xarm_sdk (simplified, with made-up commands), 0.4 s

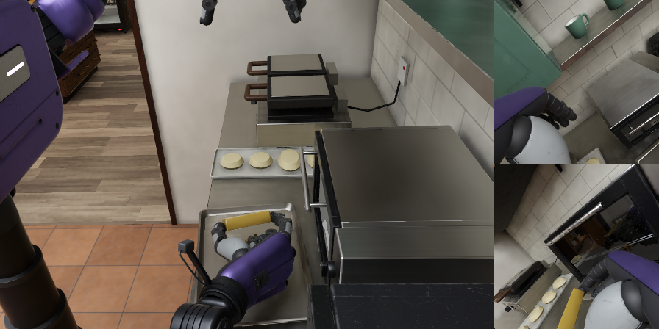R 574 81 97, -27 93 -26, 96 28 0, 71, tips 26 15 218, 26 147 219, 11 79 109, -18 75 98, -39 73 89. L 593 300 532, 0 1 -100, -100 0 0, 168, tips 26 19 216, 37 -182 218, 7 -183 219, -22 -184 213, -49 -181 180. Camera 638 -681 774, -6 83 -55, 100 4 -5
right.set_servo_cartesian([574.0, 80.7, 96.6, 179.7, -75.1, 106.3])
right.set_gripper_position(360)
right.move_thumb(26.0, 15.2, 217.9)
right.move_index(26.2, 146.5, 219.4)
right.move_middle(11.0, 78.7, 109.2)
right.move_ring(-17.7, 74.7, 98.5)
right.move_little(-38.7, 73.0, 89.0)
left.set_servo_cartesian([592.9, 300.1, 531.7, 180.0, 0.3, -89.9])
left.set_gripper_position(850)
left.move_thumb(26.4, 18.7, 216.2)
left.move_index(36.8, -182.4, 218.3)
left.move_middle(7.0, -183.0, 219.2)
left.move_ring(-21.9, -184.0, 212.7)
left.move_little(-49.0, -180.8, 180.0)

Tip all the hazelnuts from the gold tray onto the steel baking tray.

right.set_servo_cartesian([572.8, 79.5, 107.6, 179.5, -72.3, 106.4])
right.set_gripper_position(285)
right.move_thumb(27.1, 24.8, 217.8)
right.move_index(27.3, 137.0, 219.3)
right.move_middle(11.0, 78.8, 109.1)
right.move_ring(-18.1, 75.1, 98.3)
right.move_little(-37.6, 72.3, 89.4)
